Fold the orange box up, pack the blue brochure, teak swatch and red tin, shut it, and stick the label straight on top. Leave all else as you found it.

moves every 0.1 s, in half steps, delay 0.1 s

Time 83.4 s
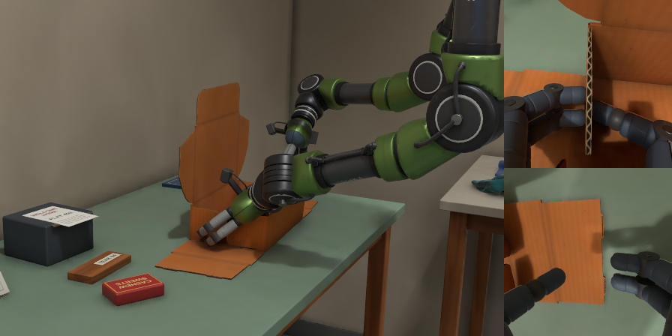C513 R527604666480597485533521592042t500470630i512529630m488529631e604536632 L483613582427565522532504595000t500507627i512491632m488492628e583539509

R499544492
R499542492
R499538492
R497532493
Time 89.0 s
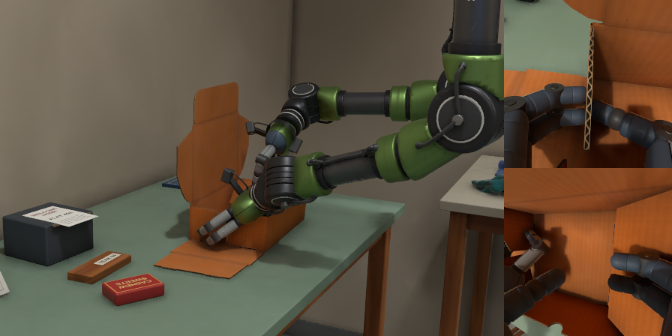C513 R508596615459587471521540589041t500470630i512529631m488526630e614539617 L483612581426563523532504595000t500507628i512492632m488492629e584539509

hold
Rm500506501
hold
Rm500506501
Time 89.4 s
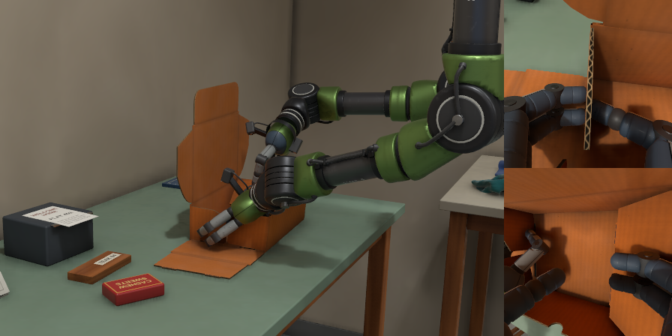C513 R508596615459587471521540589041t500470630i512529631m488527631e614539617 L483612581426563523532504595000t500507628i512492632m488492629e584539509

R510486513t500505500i500495500m500496500
R524458531500502504500m500495500 Lt500491495i500508495m500510494
R533438557499502507500t500505500i500495500
R539436581497500508500t500502499i500499499m500499499
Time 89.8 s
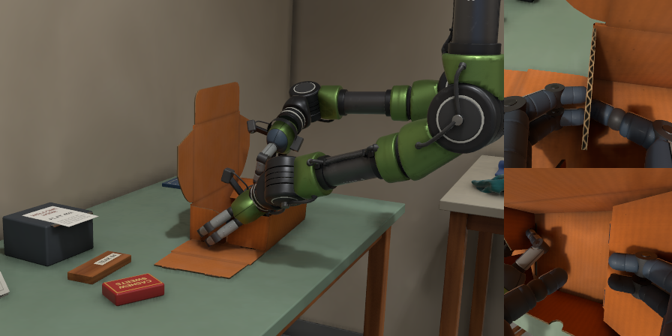C513 R509594617459586471521540589035t500473630i512526631m488525631e615539617 L483612582426563523532504595000t500507628i512492632m488492629e584539509

R540444598497500508500t500506497i500496498m500496498
R538454608498498510500t500510495i500493497m500493497
R536466613499498509500t500510496i500492498m500493498
R539478616t500497502i500501501m500502501
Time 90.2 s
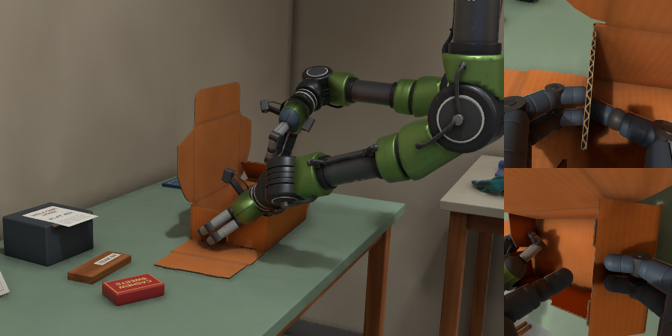C513 R515585631454584470519542589025t500479627i512522629m488521629e616539617 L483612582426563523532504595000t500507628i512492632m488492629e584539509

R540500609502500504500i500503502m500504502
R537526597
R531556572i500502501 Lm500511493
R519574544500500500500
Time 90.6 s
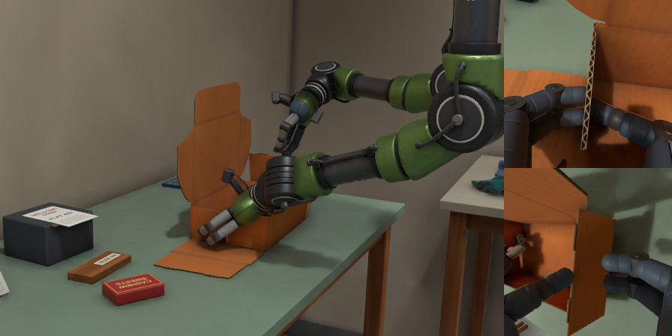C513 R520584648452582469517543589027t500477629i512522630m488522630e613539622 L483612582426563523532504595000t500507628i512492632m488492629e584539509

R506574508494496502500
R492556475483492507500
R481532450475488508500
R472510434470488511500
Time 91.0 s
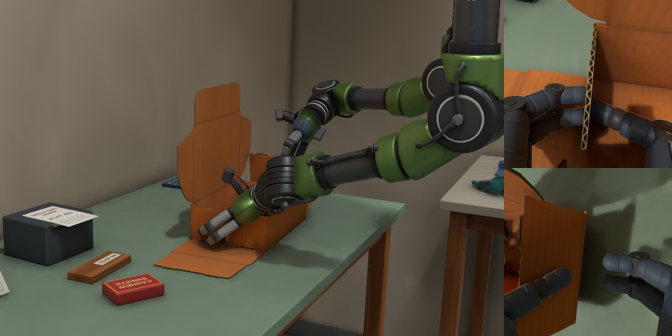C513 R522595653451580466515546587029t500476629i512522630m488522630e610538626 L483612582426563523532504595000t500507628i512492632m488492629e584539509

R468500426471488513500
R469496422474490511500
R471500423 Li500507496m500511492
R475506426500500500500
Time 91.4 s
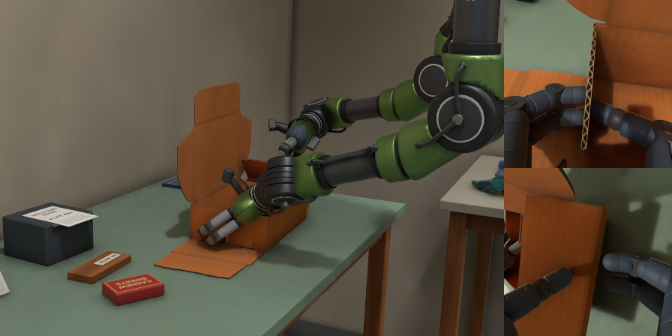C513 R517596641449570450506560580029t500477629i512522630m488522630e606537628 L483612582426563523532504595000t500507628i512492632m488492629e584539509

R478514440517506493500
R481522460534514488500
R481530482545520489500
R479538496553524492500t500500501
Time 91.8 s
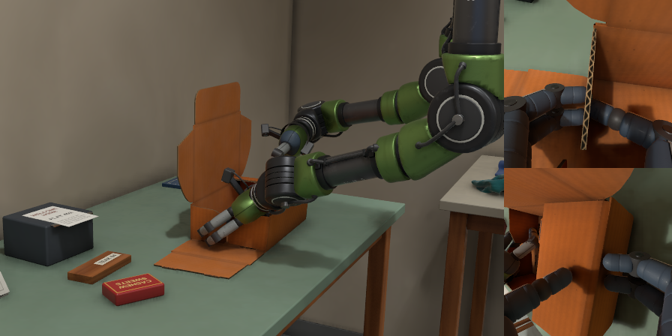C513 R513598631450574455509556582029t500476629i512522630m488522630e609538623 L483612582426563523532504595000t500507628i512492632m488492629e584539509

R477542501556526498500
R474540505555526502500
R473536507556526509500
R472532510555528511500
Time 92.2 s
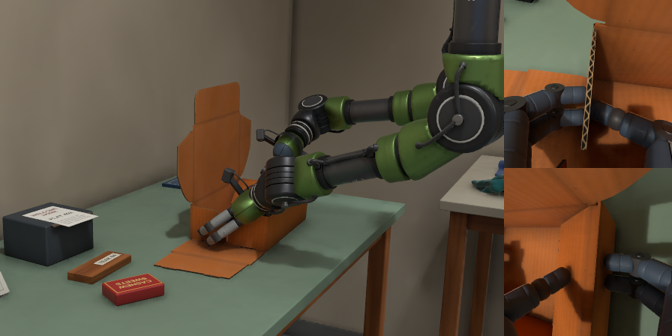C513 R509605632449585486522529593030t500475630i512523630m488523630e615539617 L483612582426563523532504595000t500507627i512492632m488492629e584539509

R475526508549526514500t500502500
R482518508540520511500
R489510505525514509500t500502499
Rt500502499
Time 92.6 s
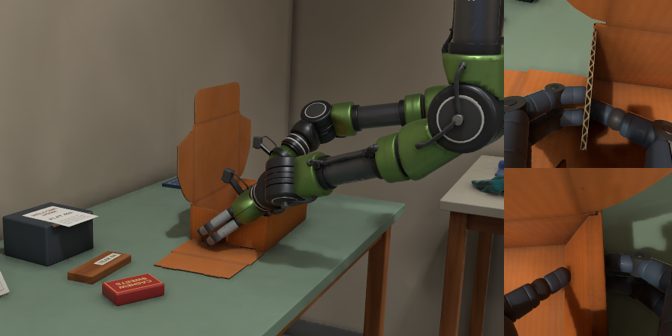C513 R505609634444581517535505594030t500476630i512523630m488523630e620539614 L483612582426563523532504595000t500507627i512492632m488492629e584539509

hold
Ri500500501
Rm500500501
R500500500
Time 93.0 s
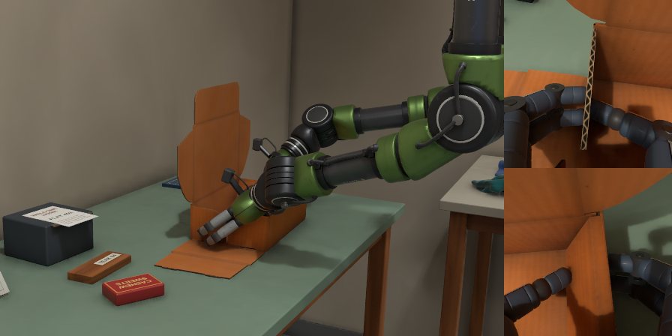C513 R504610634443579523538500593030t500477629i512523631m488523631e621539614 L483612582426563523532504595000t500507627i512492632m488492629e584539509

Ri500495500 Lt500492496i500506497m500512492
R502500504t500500501i500494499
R505502507499500498500t500501500i500499499m500499499
R507502510498500496500t500508496i500495497m500493497
R507504510t500516491i500491495m500488495
R507504510498502496500t500520487i500486493m500485493
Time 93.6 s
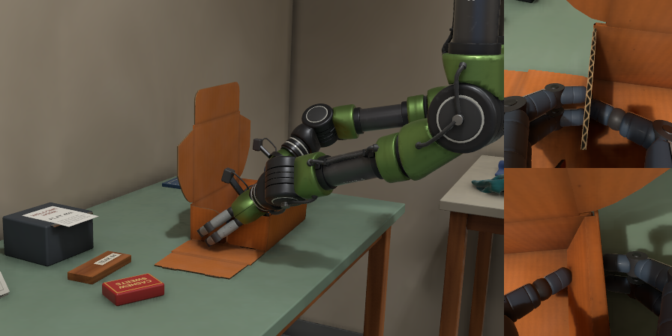C513 R505610635444580523538500593024t500478629i512519630m488520630e621539614 L483612582426563523532504595000t500507628i512492632m488492629e584539509

R507502510498502496500t500515491
R506498508496498500500t500514492i500488495m500489495
R504496505491492504500t500513494i500489496m500490496
R503494501488488507500i500490497m500490497
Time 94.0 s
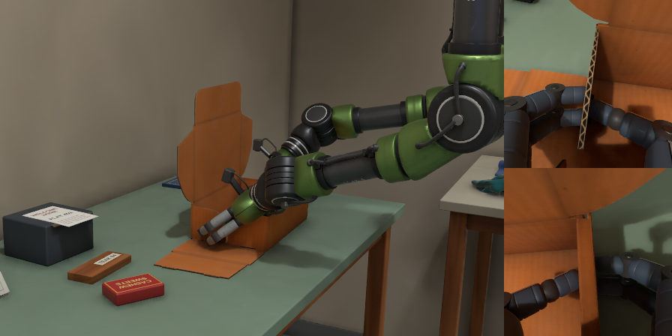C513 R505610637445581522538501593007t500488624i512512627m488512627e621539614 L483612582426563523532504595000t500507628i512492632m488492629e584539509

R502492499486488508500t500507499i500493499m500493499
R502492499490490507500t500506499i500494499m500494499
R500494500493494505500t500507497i500493498m500494498
Rt500509496i500492497m500492497
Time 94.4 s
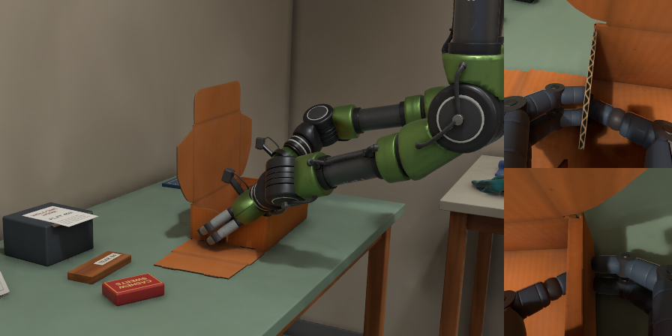C513 R506610637441580513532509594006t500488627i512511628m488511628e620539615 L483612582426563523532504595000t500507628i512492632m488492629e584539509

hold
Lm500513491
Rt500510494i500492496m500492496
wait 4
R504496498
hold
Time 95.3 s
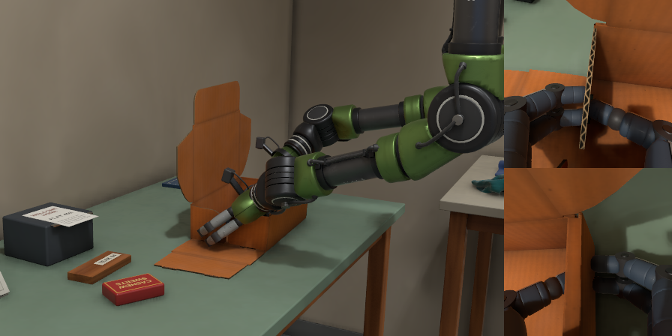C513 R505609637440579512532509594005t500488628i512510629m488511629e620539615 L483612582426563523532504595000t500507628i512492632m488493629e584539509

hold
hold
R502504499513508505500
R502508499524514509500t500508496i500493497m500493496
R502512499524514509500t500507497i500494498m500494497
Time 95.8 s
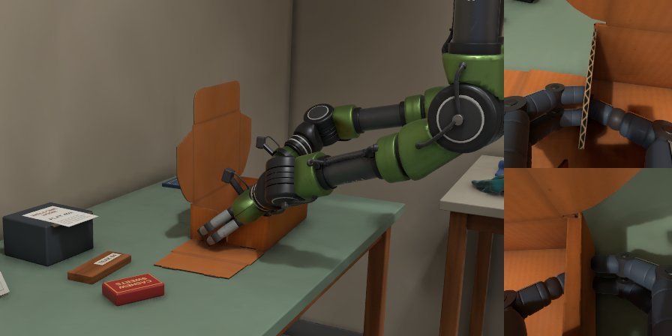C513 R505609637440579514532508594005t500488628i512510629m488510629e620539614 L483612582426563523532504595000t500507628i512492632m488493629e584539509

R502514499t500505498i500495498
R502518499
R502524499t500506498i500494497
R502526499500502500500t500506497
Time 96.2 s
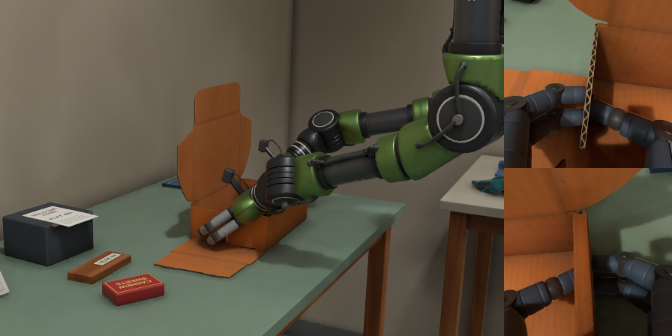C513 R505610637438574525538500592005t500489627i512510630m488510628e623539613 L483612582425563523532504595000t500507628i512492632m488493629e583539509

R504526498t500508495m500495498
R504526498t500508496m500495499
hold
L500502500
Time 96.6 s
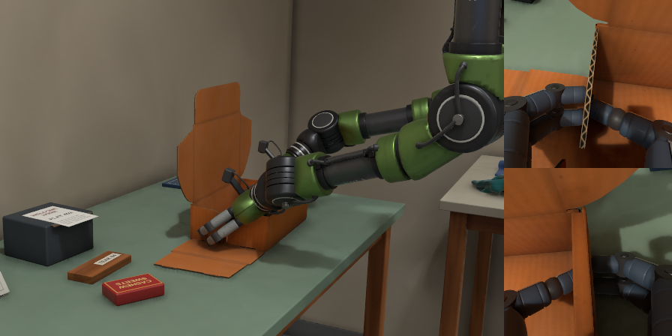C513 R505611637439575526539500592004t500489627i512510629m488510628e623539614 L483612582425563523532504595000t500507628i512492632m488493629e583539509

hold
hold
L498500501500500500500
hold
hold
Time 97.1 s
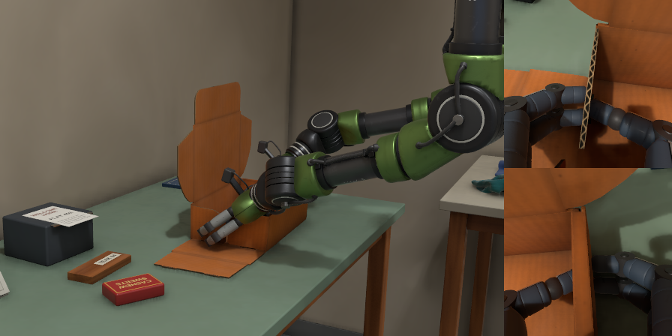C513 R505611637439575525539500592004t500489627i512510629m488510629e622539614 L483612581426563523532504595000t500507628i512492632m488493629e583539509

hold
L498502501500500500500
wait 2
Li500505497m500513490
Lt500494497i500503498m500510493
R502518499 Lt500498499i500501499m500503498
R502514499 Lt500501500i500499500m500499500
Lt500503500i500498500m500498500
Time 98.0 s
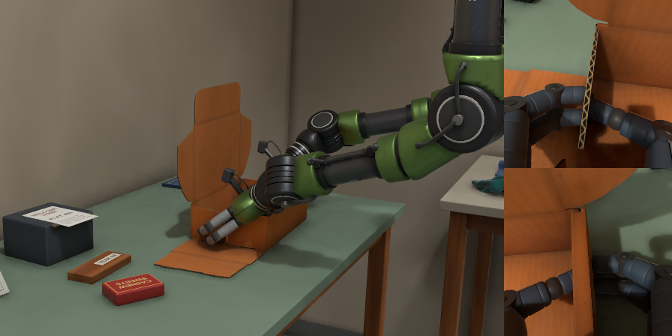C513 R505611637439575525539500592005t500489627i512510629m488510629e622539614 L483612581426563522532504595000t500507628i512492632m488492629e583539509

L500500500t500504500i500497500m500497500
L502492499503500501500t500505500i500495499m500496500
L506480498t500514501i500486499m500485501
L509456496t500519501i500482499m500481501
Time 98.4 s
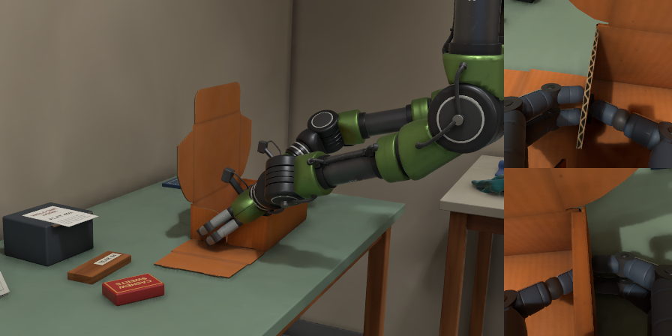C513 R505611637439575525539500592005t500489627i512510629m488510629e623539614 L483612581426563523532504595007t500512628i512488632m488488629e583539509

L512432493t500516501i500484499m500485501
L514410483501502491500
L512402471498504481500m500497500
L504420455497506468500i500499500
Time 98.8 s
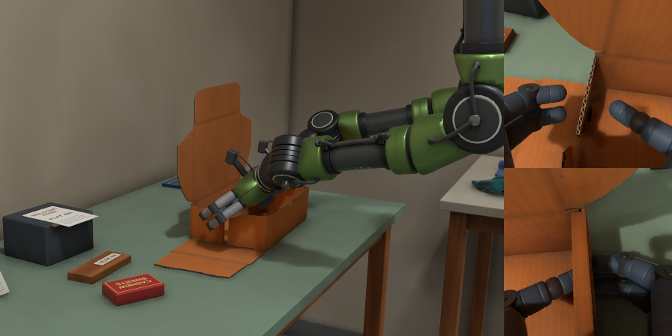C513 R505611637439575525539500592005t500489627i512510629m488510629e623539614 L485601580427564524533502594040t500529629i512471631m488472630e588539506

L495448443496508460500
L488470438496510454500
L486482436494510450500
L484486437496510450500
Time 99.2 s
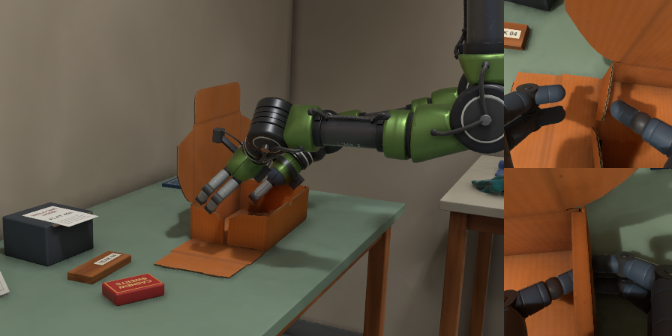C513 R505611637439575525539500592005t500489627i512510629m488510629e623539614 L485592571444579526537496593041t500530629i512471631m488471630e590539507

L486490436496510450500
L485490439496510450500
L484492437494510450500
L482504432494510450500
